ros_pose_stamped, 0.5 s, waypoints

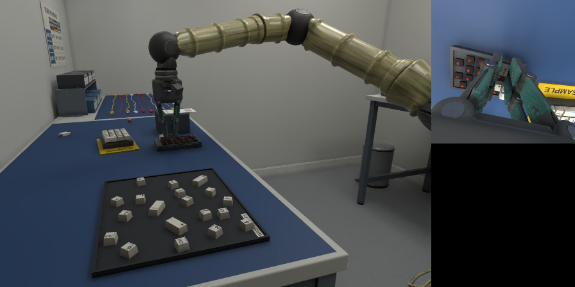R 812 -318 923, 0 0 -100, 96 27 0, 15. Camera 652 521 1129, 3 -96 -28, -100 -3 -1
pose: {position: {x: 0.8121, y: -0.3184, z: 0.9228}, orientation: {x: -0.604, y: -0.797, z: 0.000, w: 0.002}}
gripper: {position: 0.0148}

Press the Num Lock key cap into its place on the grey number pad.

pose: {position: {x: 0.8119, y: -0.3259, z: 0.9206}, orientation: {x: -0.585, y: -0.811, z: 0.001, w: 0.001}}
gripper: {position: 0.0000}
